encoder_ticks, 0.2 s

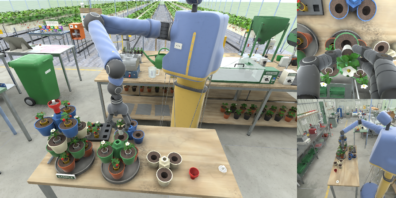R joints 102 23 -116 93 -69 9 40, 811 -82 262, 0 0 -100, -50 86 0, 23, tips 0 -23 177, 15 23 178, -15 23 178. Torso joints 932. Base. Camera 1279 431 895, -70 -47 -54, -56 83 1
3207,2306,732,3109,1266,2155,2497,23,0,-23,177,15,23,178,-15,23,178,932,0,0,2048

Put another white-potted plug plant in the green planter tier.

3187,2307,726,3099,1278,2140,2489,9,0,-17,175,15,18,176,-15,20,177,932,0,0,2048
